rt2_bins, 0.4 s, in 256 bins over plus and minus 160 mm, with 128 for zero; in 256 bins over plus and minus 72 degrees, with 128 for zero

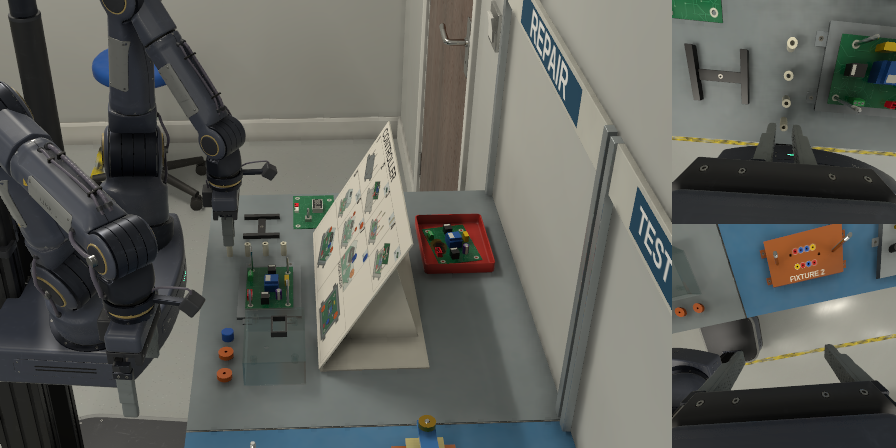R 251 -497 1066, 0 0 -100, 0 -100 0, 110. L 265 103 899, 0 0 -100, 12 -99 0, 22. Base. Camera 596 -1493 2002, -6 83 -55, 100 7 0

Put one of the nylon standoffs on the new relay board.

0 128 128 128 128 128 128 0 128 128 115 128 128 128 205 128 128 128
